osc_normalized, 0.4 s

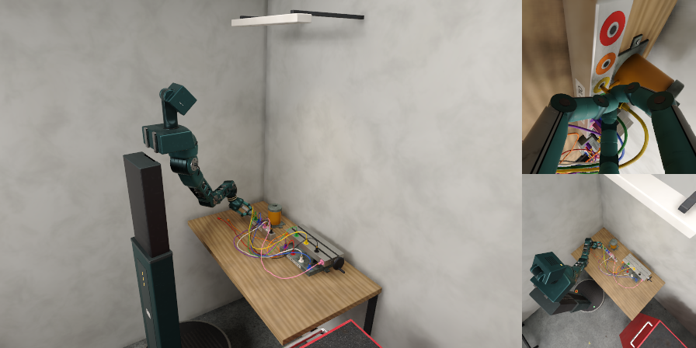R 590 150 913, 62 -49 -61, 49 -38 79, 1, tips 0 3 144, 9 5 151, -10 6 150. Base. Camera -559 -1320 1940, 59 71 -37, 77 -64 2

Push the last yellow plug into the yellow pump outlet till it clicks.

[0.004, 0.000, 0.029, 0.000, 0.000, 0.000, 0.65, 0.000, -0.058, 0.056, 0.052, 0.032, 0.101, -0.056, 0.037, 0.094, 0.000, 0.000, 0.000]
